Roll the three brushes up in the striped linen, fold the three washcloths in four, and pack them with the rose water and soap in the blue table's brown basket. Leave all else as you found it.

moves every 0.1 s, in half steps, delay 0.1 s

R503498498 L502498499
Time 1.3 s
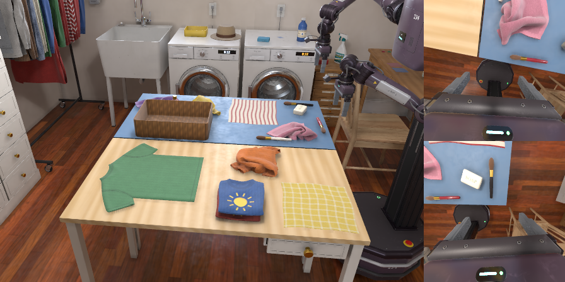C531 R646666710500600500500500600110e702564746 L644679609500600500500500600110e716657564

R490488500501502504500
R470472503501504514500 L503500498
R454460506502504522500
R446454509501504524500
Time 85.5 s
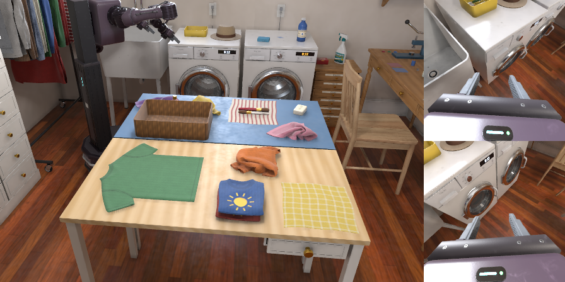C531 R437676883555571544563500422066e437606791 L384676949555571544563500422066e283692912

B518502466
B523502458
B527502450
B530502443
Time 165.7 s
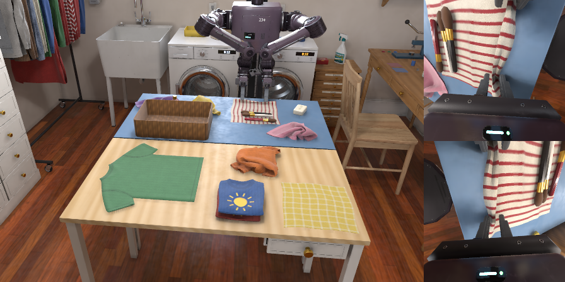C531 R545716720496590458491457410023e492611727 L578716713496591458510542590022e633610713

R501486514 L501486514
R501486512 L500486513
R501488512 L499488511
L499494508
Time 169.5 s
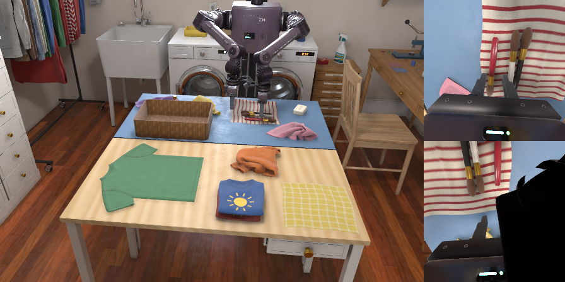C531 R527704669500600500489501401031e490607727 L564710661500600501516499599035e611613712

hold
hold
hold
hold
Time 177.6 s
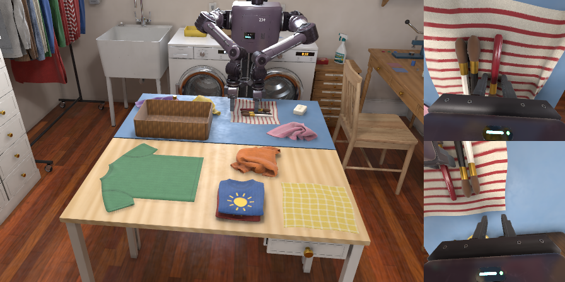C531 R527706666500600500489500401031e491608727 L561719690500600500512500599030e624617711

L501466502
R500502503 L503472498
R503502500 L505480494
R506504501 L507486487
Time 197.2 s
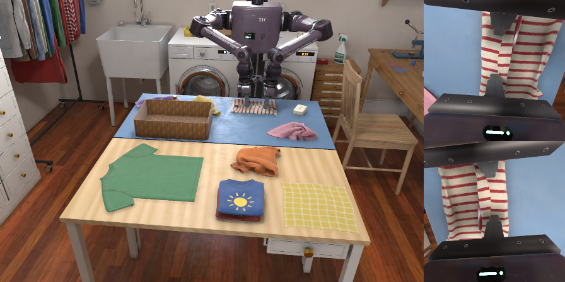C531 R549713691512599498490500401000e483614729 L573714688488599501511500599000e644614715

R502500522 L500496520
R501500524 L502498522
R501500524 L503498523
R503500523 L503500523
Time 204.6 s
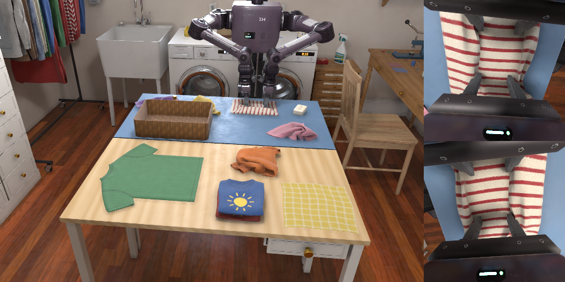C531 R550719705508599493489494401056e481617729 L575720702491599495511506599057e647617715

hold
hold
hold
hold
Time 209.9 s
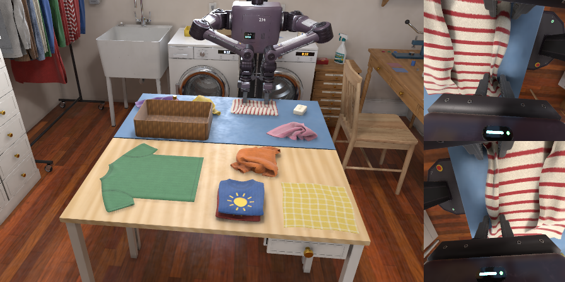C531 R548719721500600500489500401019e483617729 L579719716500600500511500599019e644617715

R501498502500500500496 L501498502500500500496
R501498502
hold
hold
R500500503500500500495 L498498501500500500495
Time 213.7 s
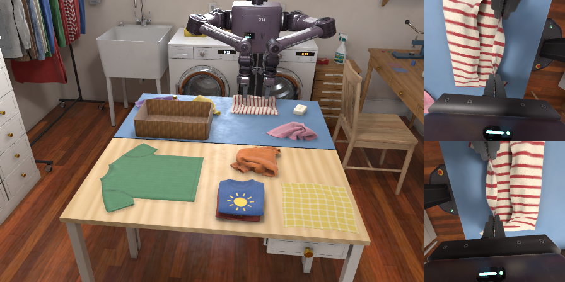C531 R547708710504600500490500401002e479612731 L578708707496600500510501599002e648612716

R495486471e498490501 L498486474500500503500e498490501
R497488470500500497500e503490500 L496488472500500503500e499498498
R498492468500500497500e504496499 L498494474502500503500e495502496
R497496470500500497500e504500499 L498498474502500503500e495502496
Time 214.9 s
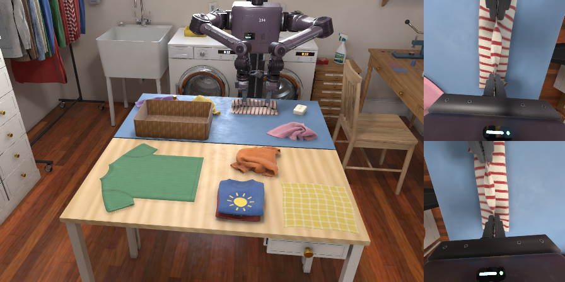C531 R545705688512599508490509401002e483611729 L575705687490599509511492599002e644611715

R498508474508502497500 L497506477508500501500
R496510475510500497500 L498508478510498500500
R496510478510500497500 L500510480510500500500
R497512480510500500500 L498512481510500500500
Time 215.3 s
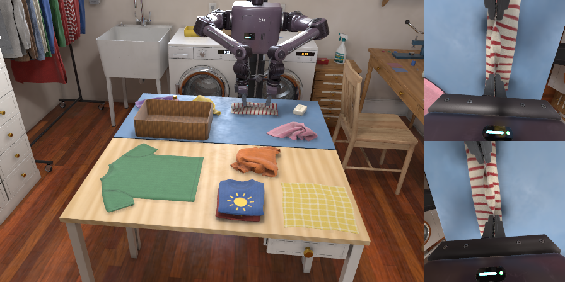C531 R544707682514598515490516402002e489613727 L575707681490598517510484598002e638612713

R498514481512500499500 L498514484512500499500
R498516484513500500500 L499514486513500497500
R497520487512500499500 L499514488512500499500
R497520490509500498500 L498516491510500500500
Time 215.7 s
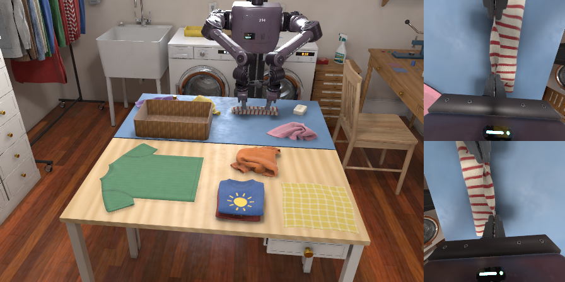C531 R544710677515596524490526404002e500616724 L574711677491596526510475596002e629615712

R498522494507500499500 L499516493507500499500
R500520497506500501500 L501516494506500498500
R501512502 L499510498
hold
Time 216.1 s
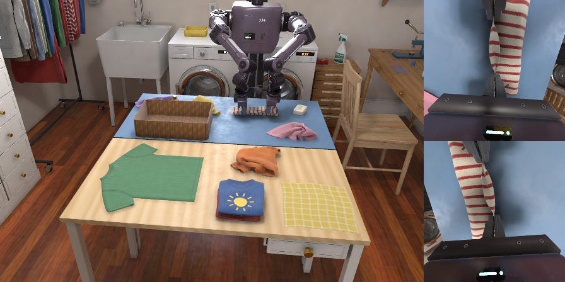C531 R544715675515594529490531405002e511622724 L574714675492595531510470595002e620619711

L501498504
R498498507
hold
hold
R499498508 L502498506
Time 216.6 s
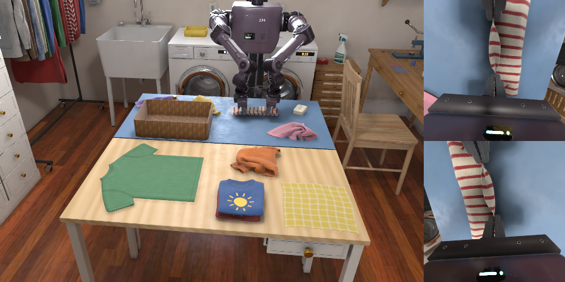C531 R544715675515594529490531405002e512622724 L574714674492595531510470595002e619619711

R497498510
L501498507
hold
hold
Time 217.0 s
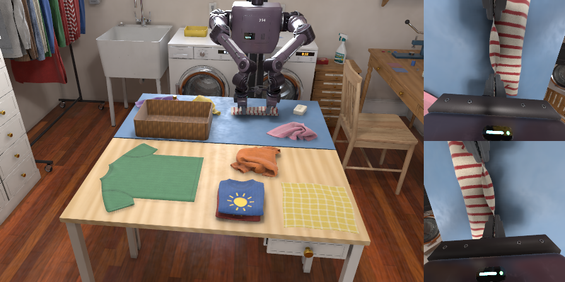C531 R544715675515594529490531405002e511622724 L574714675492595531510470595002e620619711

hold
R499498506500500500515 L501498502501500502515
R499498506499500498500 L502498499500500503500
R498500501494500499500 L500498497494500502500
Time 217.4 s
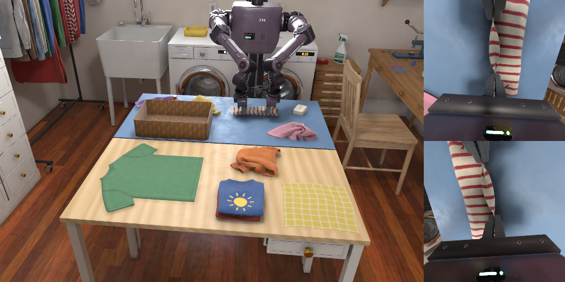C531 R544715675515594529490531405002e511622724 L574714675491595531510469595002e620619711

R498500497488500501500 L499498496488500501500
R498500494486500501500 L500500490486500501500
R498502491486500501500 L499504488486500501500
R497504487486500501500 L497506487486500501500
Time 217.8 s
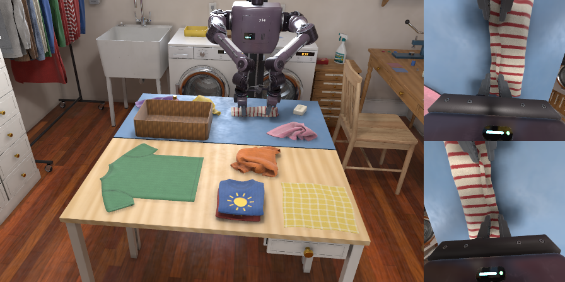C531 R543716674515596522490524403017e505621724 L574714673490596525511476597017e624618711

R497506487486500501500 L501508484486498501500
R498508484486500501500 L500510480486500501500
R498508481486500501500 L496512478486500501500
R496506478486500501500 L497508477486500501500
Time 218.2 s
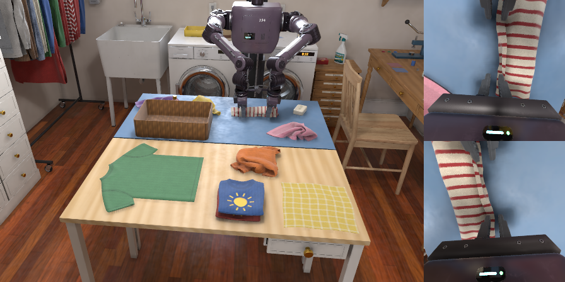C531 R543717670514598512490513401017e501621724 L574716668489598514511487599017e627619711

R497502477486500501500 L498504474487500503500
R497500477488500501500 L498502474488500501500
R496498475488500501500 L499500476488500501500
R498496484 L499498486
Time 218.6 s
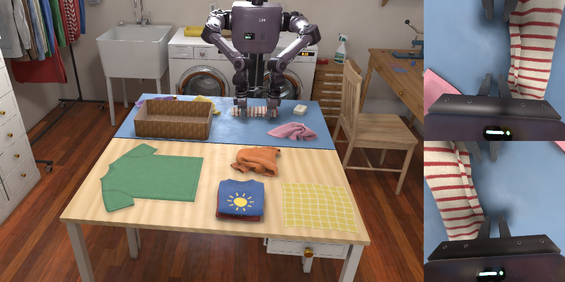C531 R542718664513599502490503401017e499621724 L573718662488599505511497599017e627620711

R499494496497500500505 L499494493497500500505
R500488500 L499488498
R498482501500500500510 L500482500500500500510
R500478503 L501478502
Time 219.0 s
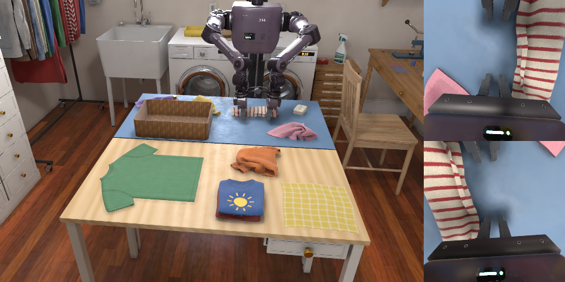C531 R542717662512599499490500401017e500620724 L573717659488599502511500599017e627619711

R501476504500500500516 L501476502500500500516
R499474506 L500474503e493482498
R498476504 L500474503
R497484502 L500484503
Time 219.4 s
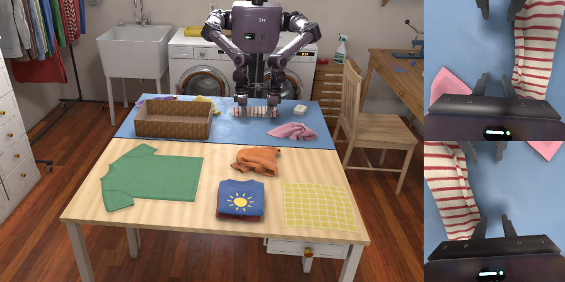C531 R542712662512599499490500400033e499618725 L573712659487599502511500599033e628616712

hold
R500498503
hold
hold
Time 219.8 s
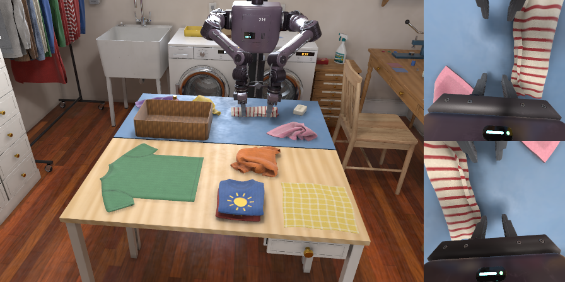C531 R542710661512599499490500401033e499616725 L573711659488599502511500599033e628615712

hold
R500498503
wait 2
R506492518499502498513 L503490520498500501513
R511486534499502498530 L505484536498500501530
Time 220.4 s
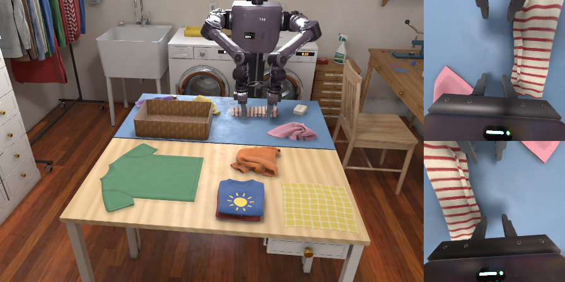C531 R542710662512599499490500401033e499616725 L573710659487599502511500599033e628615712

R512484549499500498500 L508482549500500503500
R513486556499500498540 L508486557500500503540
R511492563499500498540e463490511 L509492564500500500540
R509498571500500500540 L507498571500500500540
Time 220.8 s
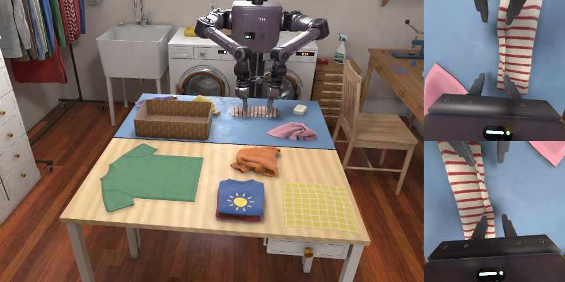C531 R545707672514599498489499401033e490614727 L575707670486599501511501599050e638612713

R508504575500500500540 L506502574500500500540
R506506574502500499540 L506504574500500500538e527500509
R505512562502500499540 L505510562
R504518550500500500540 L504516550
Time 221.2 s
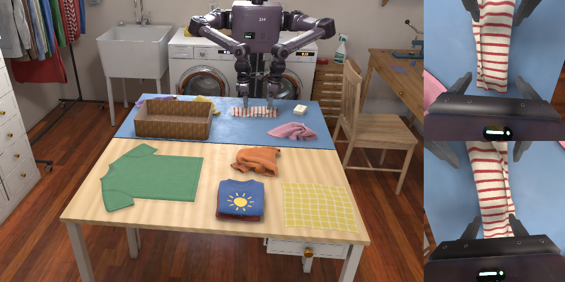C531 R547709687514599498489499401071e481614730 L576708686486599500511501599107e647612716

R502528539500500500537 L505524539
R502530529 L502526529
R501520517 L501518517
L501506507
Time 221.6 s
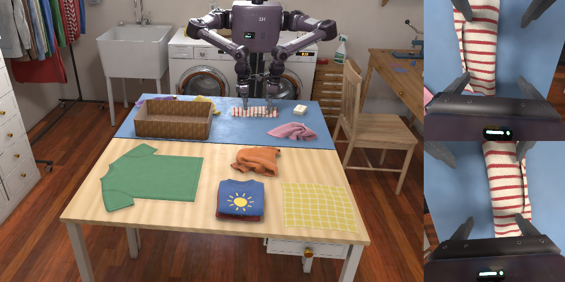C531 R548714694514599498489499401094e479617731 L577713693486599501510501599110e650615717

R500498503
hold
hold
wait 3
R500500500 L499498498
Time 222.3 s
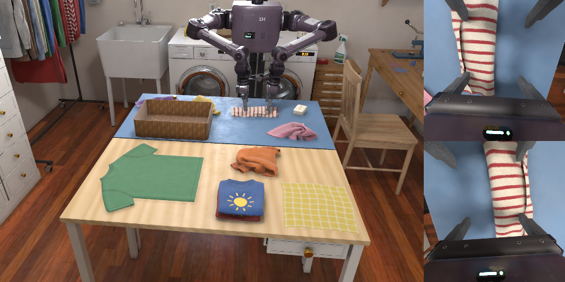C531 R548715695514599498489499401110e479617731 L577714693486599501511501599110e651615717

hold
hold
hold
hold
R498502501501500502500 L498504501
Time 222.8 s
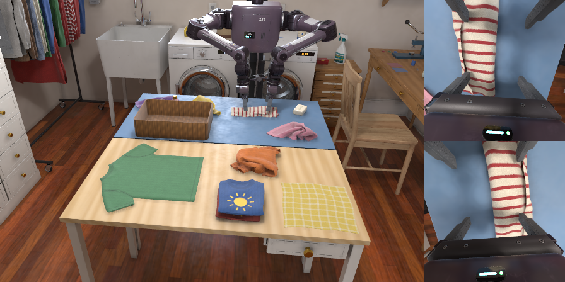C531 R548715695514599498489499401110e479617731 L577714693486599501511501599110e650615717

R499506498 L500508500502500499500
R498508497 L502510499
R499512498 L500510497
R497514500 L499510496
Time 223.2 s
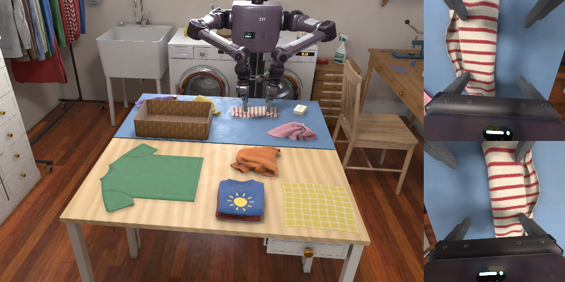C531 R548715694514599497489499401110e479618730 L577715692486599502511500599110e649616716

R497518500 L499510493
R497520500 L498510491
R499512496504500499500 L497508490
R499504493 L497504490
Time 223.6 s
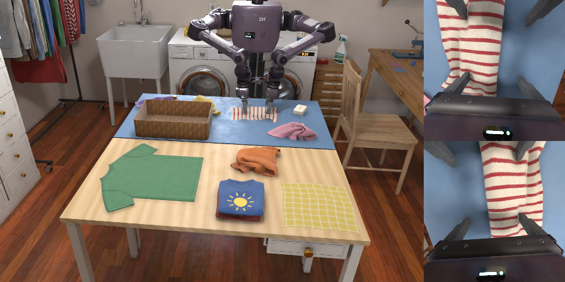C531 R547718693513599497489499401110e480619730 L577717691487599501511500599110e648617716

R499502493 L498504491
R500502490 L499502488
R497500487 L499502486
R499500488 L499500488
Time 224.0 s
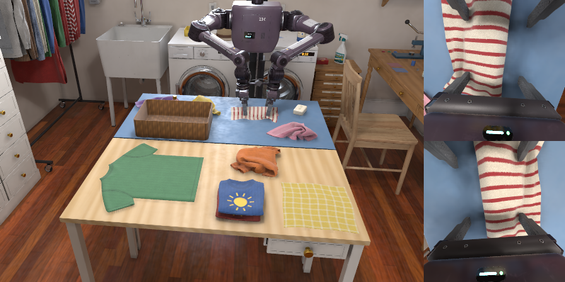C531 R547719691514599499489500401110e482620729 L576719688487599502511500599110e647618715

R499500488 L499500488
R499498488 L499498488
R497498487 L500498490
R499498488 L498498491
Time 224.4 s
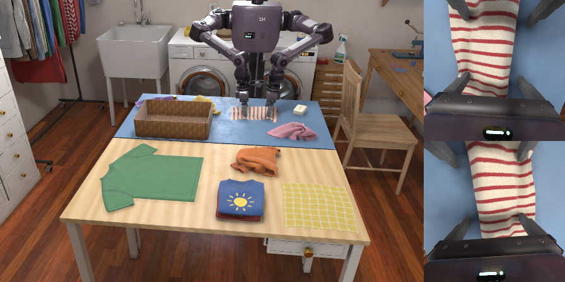C531 R547719687514599499489500401110e483620729 L576719684487599502511500599110e645618715

R499500488 L498498491
R499498488 L499498493
R498498491 L498498494
R498498491 L498498494
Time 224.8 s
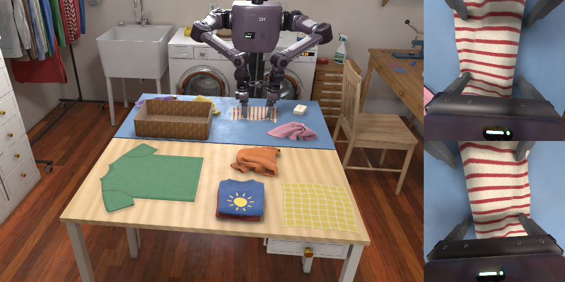C531 R546719684514599499489500401110e485620728 L576719682486599502511500599110e644618715

R498500491 L499498496
L500500497
R500498500
hold
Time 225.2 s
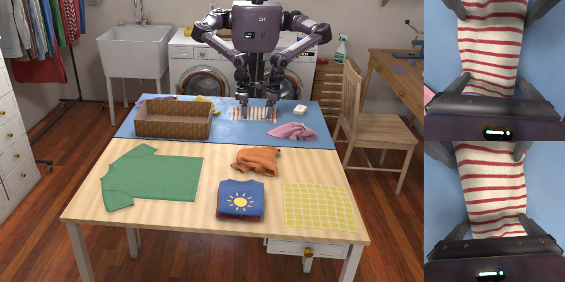C531 R546719682514599499489500401110e486620728 L576719681486599502511500599110e643619714

hold
hold
R500496503500500500497 L500494503
R499492506 L500490503501500502497
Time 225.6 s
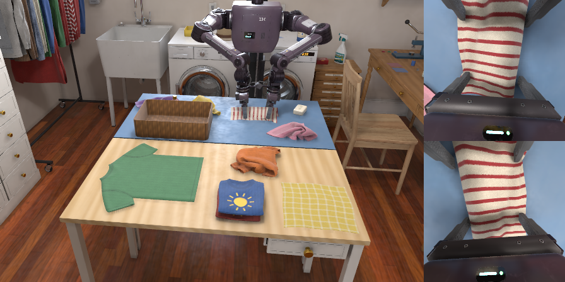C531 R546719682514599499489500401110e486620728 L576719681486599502511500599110e643619714

R501490507 L501490504
R501492507 L502490506e497490500
R499492506499500498497 L501492507500500500497
R499494508 L501494507
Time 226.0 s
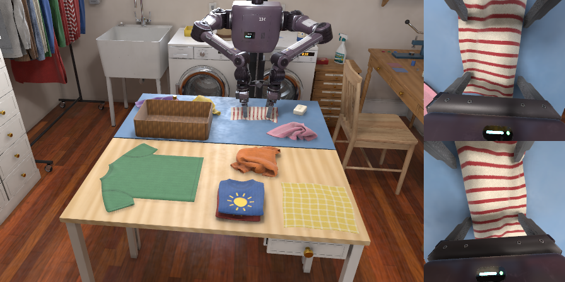C531 R547718683514599499489500401107e485619728 L576717681486599502511499599107e644617714

R500496510500500500497 L501496507499498498497
R501498512 L500496510
R501498512500500500497 L500500513500500500497
R500500510 L501500512
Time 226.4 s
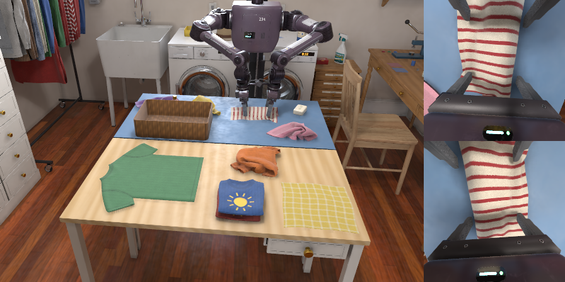C531 R547717684514599498489500401101e484619729 L576716683486599502510500600101e645616715

R501502507500500500497 L500502510500500500497
R501504507 L501504507
R501504507500500500497 L501506507500500500497
R499504506 L499506506
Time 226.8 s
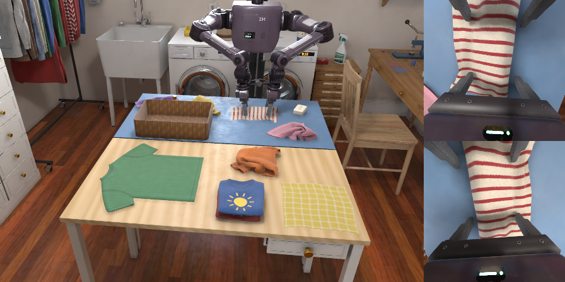C531 R547718686514599499489500401095e483620729 L576717684486599502510500600095e645617715

R498504504500500500497 L501506504500500500497
R498504504 L501506504
R500502503500500500497 L501504504500500500497
L500500503
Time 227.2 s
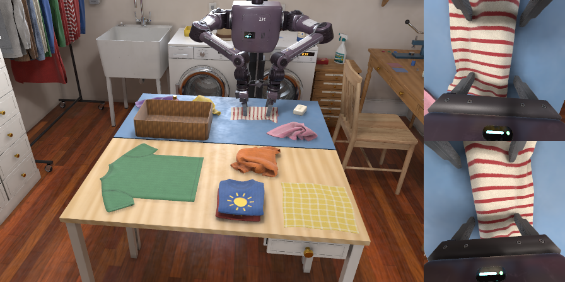C531 R547719686514599499489500401089e483620729 L576719685486599502510500599089e645618715

R500498503500500500497 L501498502500500500497
R500498503
R500498503500500500497 L500498503500500500497
hold
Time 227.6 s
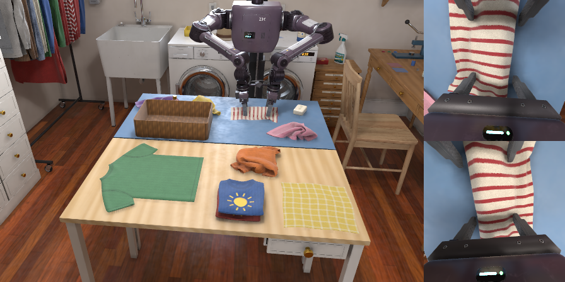C531 R547719686514599499489500401083e483620729 L576719685486599502510499599083e646618715

R501498502500500500497 L500498503500500500497
hold
R498500501500500500497 L501498502500500500497
hold
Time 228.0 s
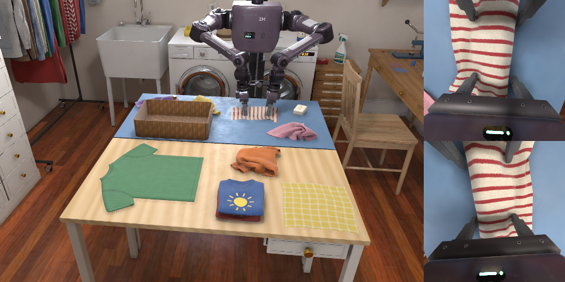C531 R547719686514599499489500401077e483620729 L576719685486599502510499599077e646618715

R500498503500500500497 L498500501498500501497
hold
R500498503497500500497 L500498503500500500497
Re502494499
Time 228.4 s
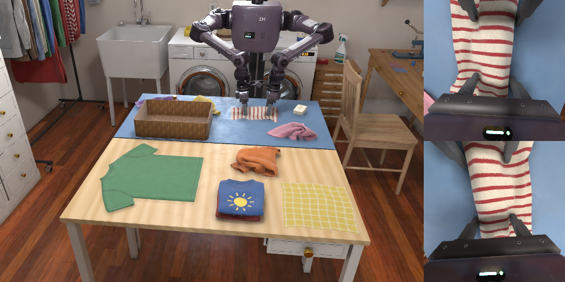C531 R547719686514599499489501401071e483620729 L576719685485599502510500599071e646618715

R500498503500500500497 L500498503500500500497
hold
R500498500500500500497 L500498500500500500497
hold
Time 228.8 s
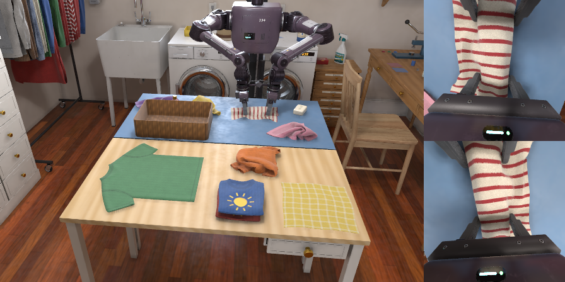C531 R547719686514599498489500401065e483619729 L576719685486599502510500599065e646619715

R500500503500500500497 L500498503499500498497
L500498503
R500498503500500500497 L500498503500500500497
hold
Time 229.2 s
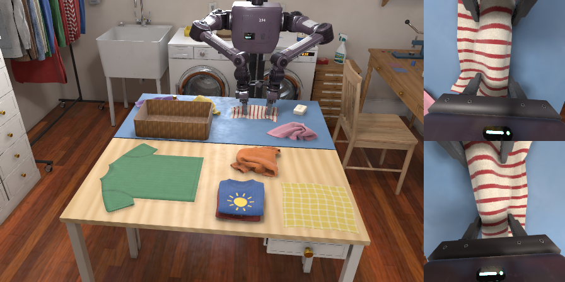C531 R547719686514599498489500401059e483619729 L576719685486599502510500599059e646619715

R500498503500500500497 L501498502500500500497
hold
R500500503500500500497 L498498501500500500497
hold
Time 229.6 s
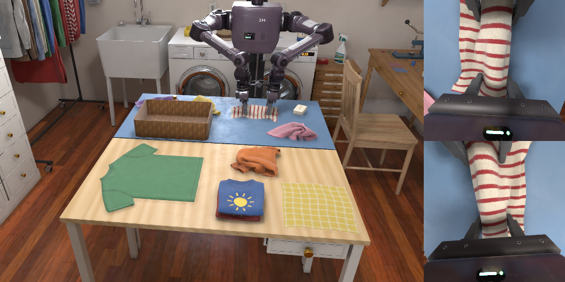C531 R547719686514599499489500401053e483619729 L576719685486599502510500599053e646619715

R500498503500500500497 L500500503500500500497
hold
R498498501500500500497 L501498502500500500497
hold
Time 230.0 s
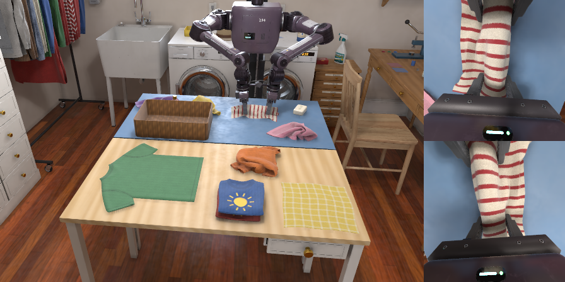C531 R547719686514599499489500401048e483619729 L576719685486599502510499599047e646619715

R500500503500500500497 L500498503500500500497
hold
R501498502500500500497 L500500503500500500497
hold
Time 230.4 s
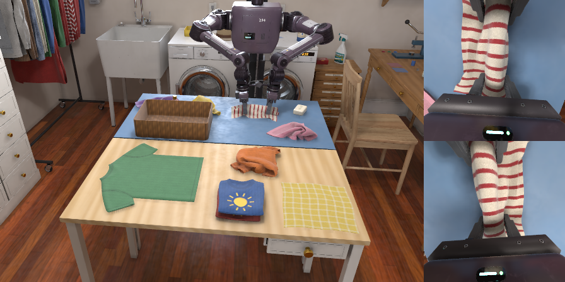C531 R547719686514599499489500401042e483619729 L576719685486599502510499599042e646619715

R500500503500500500497 L500500503
R500500503
L500500503500500500497
hold
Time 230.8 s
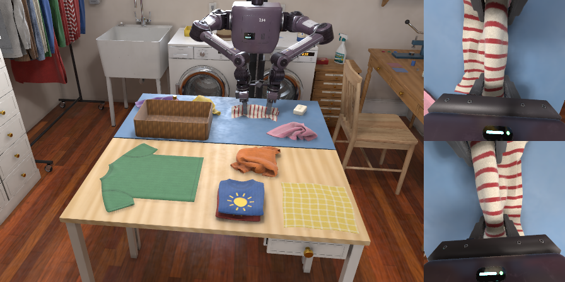C531 R547719686514599499489500401039e483619729 L576719685486599502510499599040e646619715

hold
hold
hold
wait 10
R501492504500500500497 L500492503500502500497
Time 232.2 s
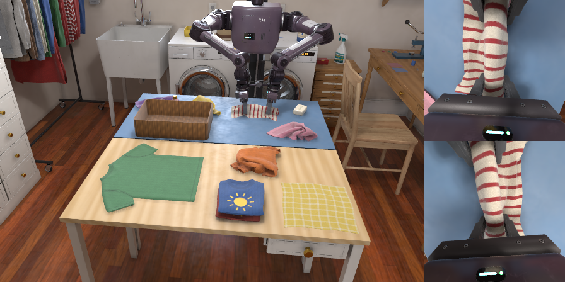C531 R547719686514599499489500401038e483619729 L576719685486599502510499599039e646619715

R501486504500500500497 L500486503e496486498
R501480502499500498497 L498480501
R500476503499498498497 L498476501497500500497
R498472504500498500497 L497474502
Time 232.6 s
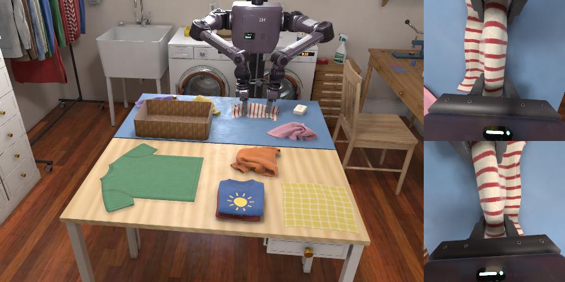C531 R547717686514599499489500401038e483618729 L576717685486599502511499599039e646616715

R497470502498500501497 L497472500500500500497
R496472501 L494472499
R492472499500500500497 L490472500500500500497
R487474500 L488474501
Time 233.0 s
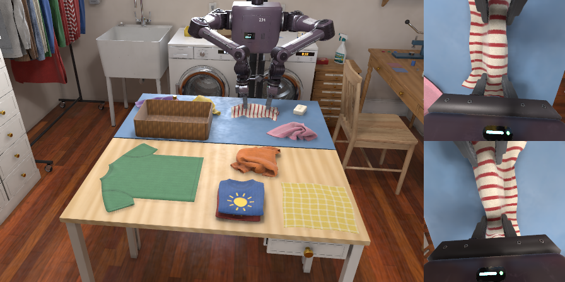C531 R546711687514599498490499401033e481615730 L575711685486599502511500599033e646614715

R487480503500500500497 L490478500500500500497
R494488502 L494488502
R498496501500500500497 L497496502500500500497
hold
